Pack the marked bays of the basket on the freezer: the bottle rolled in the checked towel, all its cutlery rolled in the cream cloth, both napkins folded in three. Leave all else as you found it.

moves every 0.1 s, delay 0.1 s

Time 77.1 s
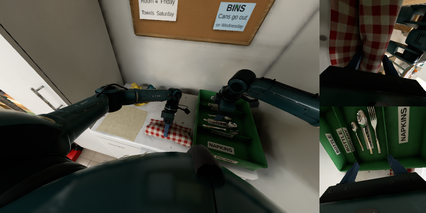C549 R569610337506598519473520406083e614552268 L508637323483580442478440423057e453572323

hold
hold
hold
hold
hold
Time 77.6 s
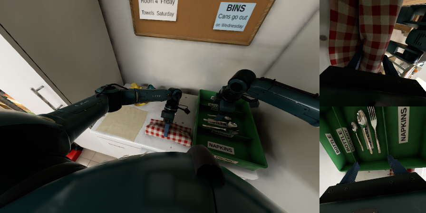C549 R569610337506598519473520406083e614552268 L508637323483580442478440423057e453572323

L500499501500500500510
L500498501502500500515
L501497502503500499500
L500498503505500499512
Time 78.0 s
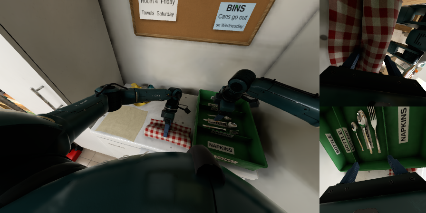C549 R569610337506598519473520406083e614552268 L508636324484582445477442421077e452571323

L500496504506500498500
L501495503509500497515
L501494502513500496500
L501495501516500496500
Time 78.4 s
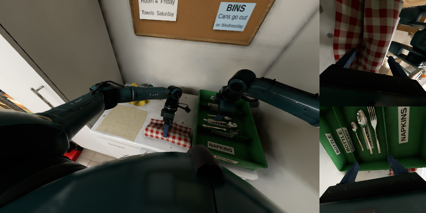C549 R569610337506598519473520406083e614552268 L508634325488590458475457413096e447569325

L500497501518500495500
L500499499518500495500
L499499498518500494500
L500499498518500494500
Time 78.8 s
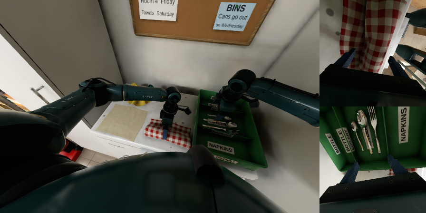C549 R569610337506598519473520406083e614552268 L508634325494598480473479406096e439566325

L499500499518500495500
L500500499518500495500
L500500499518500495500
L500500498518500494500
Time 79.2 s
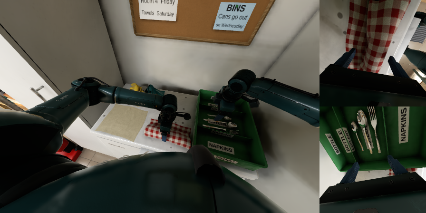C549 R569610337506598519473520406083e614552268 L508634324501600507472507404096e434566325

L499502498518500494500
L499504499518500495497
L500505500517500495497
L501505501515500495500
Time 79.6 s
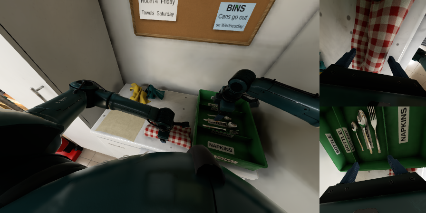C549 R569610337506598519473520406083e614552268 L508635324510593535474536410093e432568323

L501503501510500497500
hold
hold
hold
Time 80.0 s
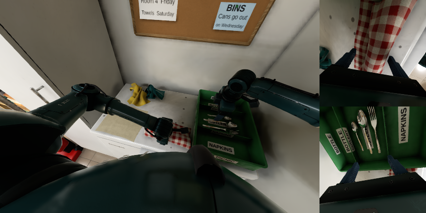C549 R569610337506598519473520406083e614552268 L508636324512591541475542413093e432570323

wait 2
L499501499502500500489
L499502497503500499477
L499504496
L499505497501500500480
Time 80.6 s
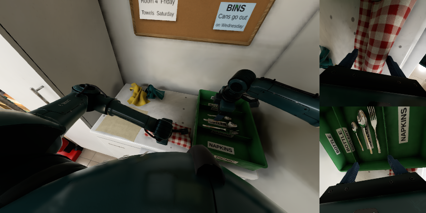C549 R569610337506598519473520406083e614552268 L508636324512589543475545414073e432571322

L499506498
L500504499500500500479
L500502500
L500503500
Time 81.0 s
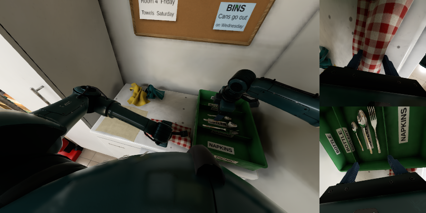C548 R569610337506598519473520406083e614552268 L508638323512589543475545414057e432572322

hold
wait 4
L500501502494500502500
L500499503489500503500
L501498504486500504500
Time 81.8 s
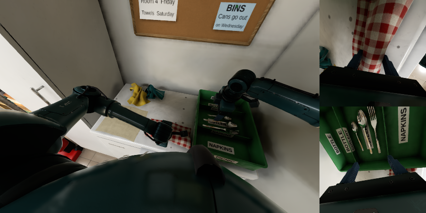C548 R569610337506598519473520406083e614552268 L508638323511591539475540412057e432570323

L501497504487500504500
L502497504488500504500
L501497504487500504500
L501498504487500503500
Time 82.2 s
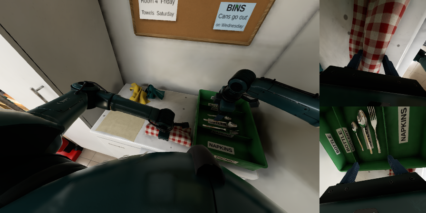C549 R569610337506598519473520406083e614552268 L508637325505598520473521406057e433567324

L501497504488500503500
L502497503488500504500
L502497504487500504500
L501499504487500504500
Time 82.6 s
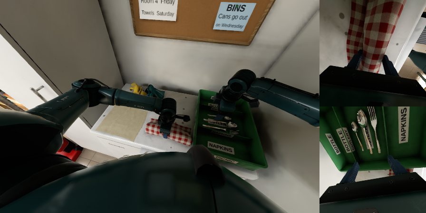C549 R569610337506598519473520406083e614552268 L509637326500600501472501404057e436566325

L500499504488500504500
L501499503488500503500
L501499504487500503500
L501499503487500504500
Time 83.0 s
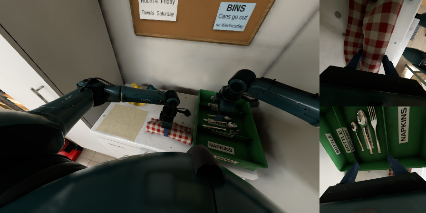C549 R569610337506598519473520406083e614552268 L509636328495598482473481406057e440567325

L501499503487500504500
L501499503487500504500
L501499504487500504500
L501499504487501504500
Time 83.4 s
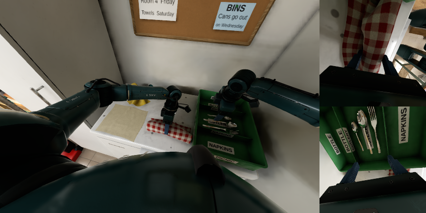C549 R569610337506598519473520406083e614552268 L510636329489592463475461411057e448568325

L501499504487500504500
L501500504487500504500
L501500503488500504500
L501499502493500503500
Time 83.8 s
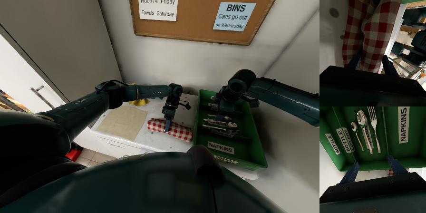C549 R569610337506598519473520406083e614552268 L510636330485583446477444421057e458569323

L500499501498500501500
hold
hold
hold
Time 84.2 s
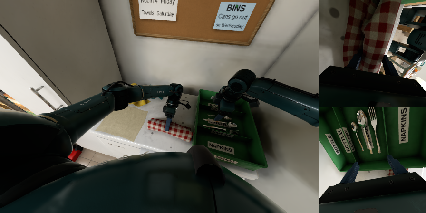C549 R569610337506598519473520406083e614552268 L510636331483580443478440423057e459569323

L500499500499500500500
L500500500
L500501500
L500502500
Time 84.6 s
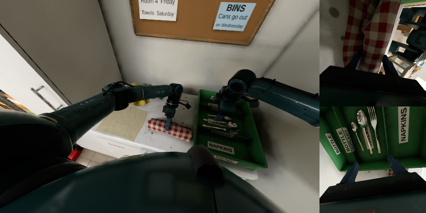C549 R569610337506598519473520406083e614552268 L510636331483580442478440423057e460570323

L500503500
L500504500
L500499500
hold
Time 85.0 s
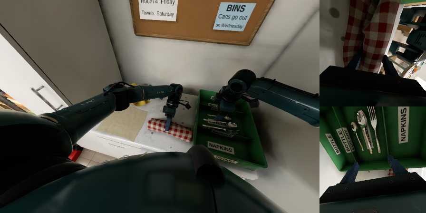C548 R569610337506598519473520406083e614552268 L510636331483579442478439424057e460570323

hold
hold
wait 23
L500500500501500500510
L500499501502500500515
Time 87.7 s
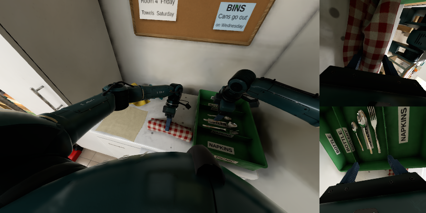C549 R569610337506598519473520406083e614552268 L510636331483580442478440423061e460570323

L500498502504500499500
L501497502505500498514
L501496502506500498500
L501496503508500498515
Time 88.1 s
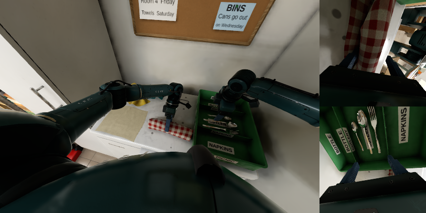C549 R569610337506598519473520406083e614552268 L511635332485584448477446419084e456568324

L500495503512500497500
L500495502517500495500
L500497500518500494500
L500499499518500494500
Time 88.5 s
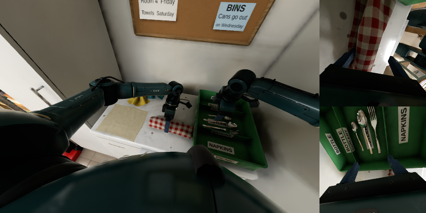C549 R569610337506598519473520406083e614552268 L511634332490594468474466410096e447565326

L500500499518499495500
L500499499518500495500
L500499499518500494500
L500500499518500494500
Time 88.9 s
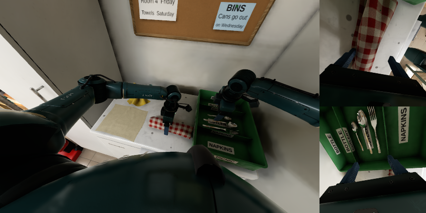C549 R569610337506598519473520406083e614552268 L511633332498600494473493404096e439564326

L499501499518500495500
L500500499518500495500
L500501499518500495500
L500502499518500495497
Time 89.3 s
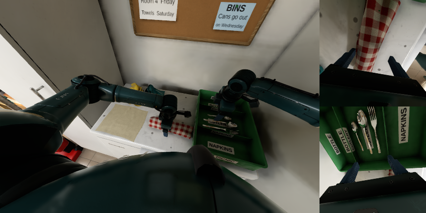C549 R569610337506598519473520406083e614552268 L511634332505598520473521406096e435564326

L500503500517500495497
L500503501516500495500
L500502501510500497500
hold
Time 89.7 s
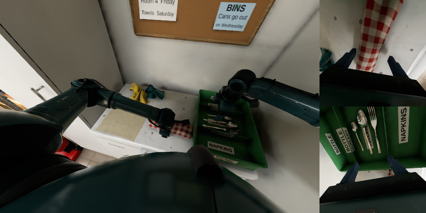C549 R569610337506598519473520406083e614552268 L511635332511591541475542413093e433567324

hold
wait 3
L501501504502500499500
L503503508503500499495
L503505509
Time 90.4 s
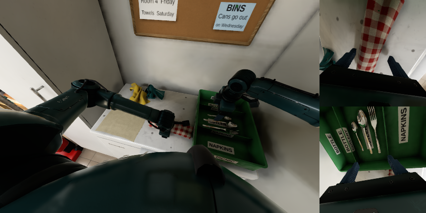C549 R569610337506598519473520406083e614552268 L511635333512590542475544414092e433567324

L502505507501500500500
L501503504
hold
hold
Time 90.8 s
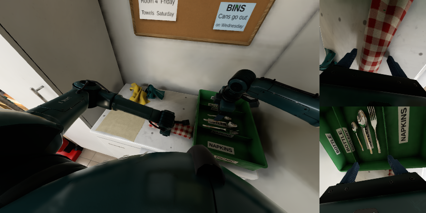C549 R569610337506598519473520406083e614552268 L512636336512589543475545414088e434567324

hold
L501501502500500499490
L501502504500500499480
L501503504
L500503502500500500482
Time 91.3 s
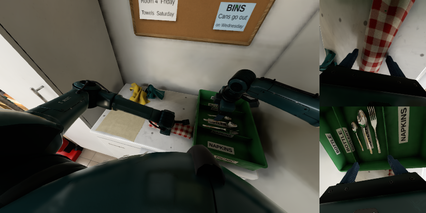C549 R569610337506598519473520406083e614552268 L512637337513589544476545414072e434568324

L501503500
L500503501
L500503501500500500497
L500502500
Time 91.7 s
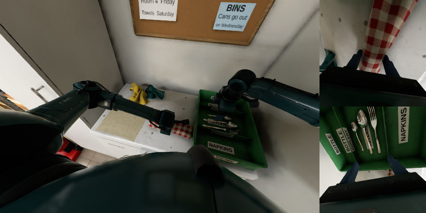C548 R569610337506598519473520406083e614552268 L512638337513589544476546414059e434568324

L500502500500500500490
L500502500500500500490
L500503500500500500490
hold
hold
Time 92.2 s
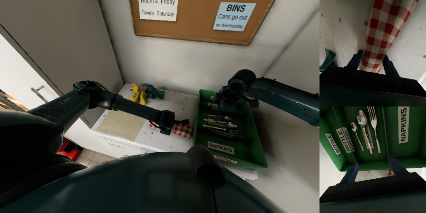C548 R569610337506598519473520406083e614552268 L512638337513589544476546415058e434568324

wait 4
L499502500494500502500
L499502500489500504500
L500501499486500504500
L499501498486500504500
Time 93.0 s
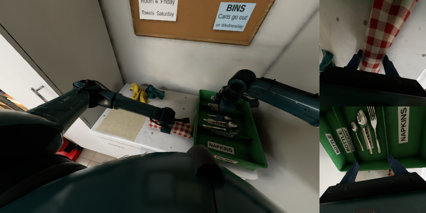C549 R569610337506598519473520406083e614552268 L512638337510593535475537411058e435566325

L499501498486500504500
L499501499486500504500
L500500499486501504500
L499500499487501504500
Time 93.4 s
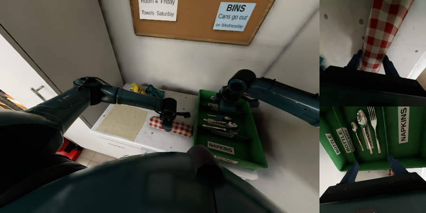C549 R569610337506598519473520406083e614552268 L512638337505599516473517405058e437565326

L500500498487500504500
L500500499487500504500
L500500499487500504500
L500500499487500504500
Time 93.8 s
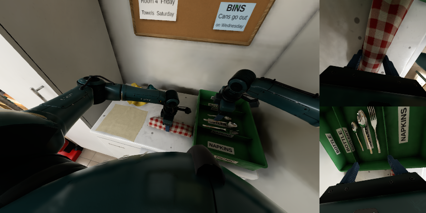C549 R569610337506598519473520406083e614552268 L512638336499600496472496404058e441565326

L499500499487500504500
L500500499487500504500
L500500499487500504500
L500500499487500504500
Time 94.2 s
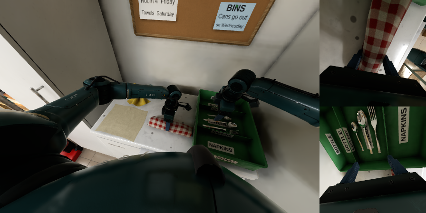C549 R569610337506598519473520406083e614552268 L512638336493596475473474407058e447566326

L499500499487500504500
L499500499487500504500
L500500499487500504500
L500500499487500504500
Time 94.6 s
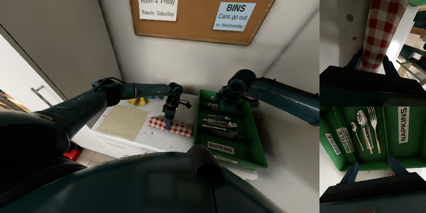C549 R569610337506598519473520406083e614552268 L512637335488589456475455414058e455567325

L500500499487500504500
L499500499488500503500
L500500499492500502500
hold
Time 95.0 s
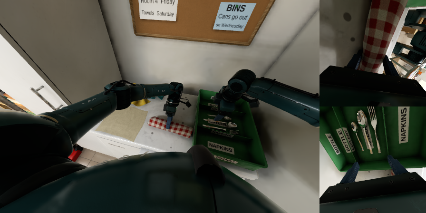C549 R569610337506598519473520406083e614552268 L512637335484581443478441422058e465569322

hold
hold
hold
L500501500
L500502500
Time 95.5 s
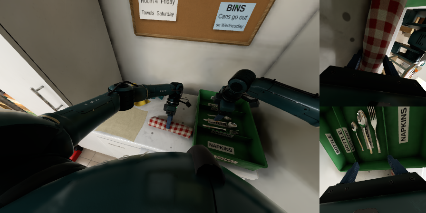C549 R569610337506598519473520406083e614552268 L512637335484580442478440423058e465569322

L500503500
L500505500
L500500500
hold
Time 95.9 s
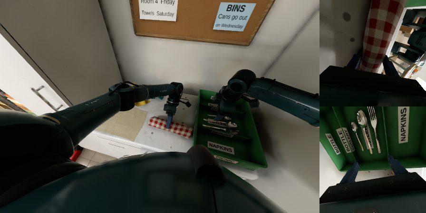C548 R569610337506598519473520406083e614552268 L512637335484580442478440423058e466569322

hold
hold
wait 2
L500500501501501500510
L500499501502501500512
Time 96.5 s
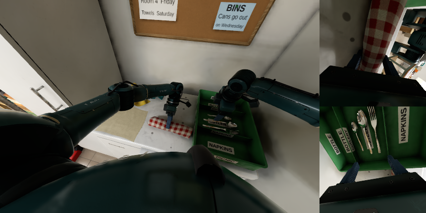C549 R569610337506598519473520406083e614552268 L512637335484580442478440423058e465569322

L500498502503500499500
L500496502504500499520
L501495503504500498500
L501495503504500498518
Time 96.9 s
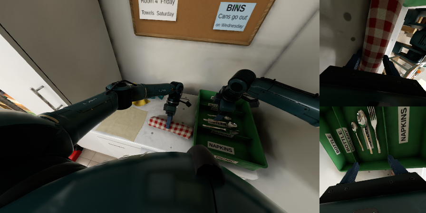C549 R569610337506598519473520406083e614552268 L512636335484583447477444420071e462567324

L501494504504500499500
L501494503504500499500
L501496502503500499500
hold
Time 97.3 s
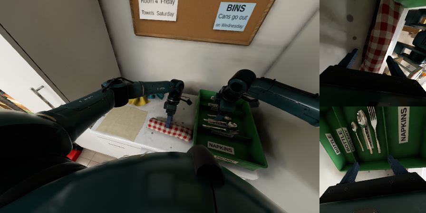C549 R569610337506598519473520406083e614552268 L512634337486586452476450417084e459566325

hold
hold
hold
L501493503502500500500
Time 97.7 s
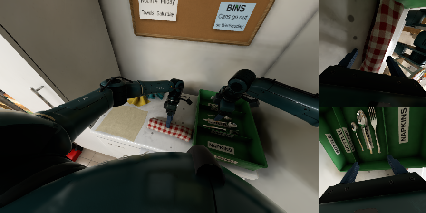C549 R569610337506598519473520406083e614552268 L512634337486587452476450417084e459566325

L502486506504500499503
L502483507505500498500
L501485506505500498500
L501485505505500499500
